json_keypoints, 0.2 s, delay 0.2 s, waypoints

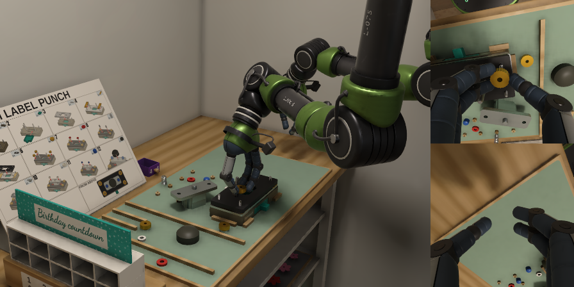R 443 -331 112, 0 0 -100, -86 50 0, 27, tips 0 -23 145, 12 22 146, -12 22 146. L 388 70 102, 0 -1 -100, 26 97 -1, 15, tips 0 15 145, 12 -17 147, -12 -17 146. Base. Camera -110 1019 630, 48 -80 -37, -85 -52 2
{"right": {"points": [442.5, -331.1, 231.7, 463.0, -343.0, 111.7, 422.3, -319.3, 111.7], "thumb": [0.0, -22.5, 145.4], "index": [11.5, 21.6, 146.4], "middle": [-11.5, 21.6, 146.4]}, "left": {"points": [388.4, 71.4, 221.6, 392.9, 86.6, 101.3, 383.8, 52.7, 101.8], "thumb": [0.0, 15.5, 145.1], "index": [11.5, -17.0, 146.5], "middle": [-11.5, -16.6, 146.3]}, "base": [0.0, 0.0, 0.000]}

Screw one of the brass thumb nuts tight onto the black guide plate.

{"right": {"points": [442.8, -331.1, 231.6, 463.6, -342.9, 111.7, 422.2, -319.4, 111.6], "thumb": [0.0, -22.8, 145.4], "index": [11.5, 22.2, 146.4], "middle": [-11.5, 22.2, 146.4]}, "left": {"points": [388.4, 72.5, 194.1, 390.8, 79.8, 73.9, 385.5, 59.8, 74.4], "thumb": [0.0, 4.2, 140.5], "index": [11.5, -5.0, 142.5], "middle": [-11.5, -5.6, 142.3]}, "base": [0.5, -0.2, 0.000]}
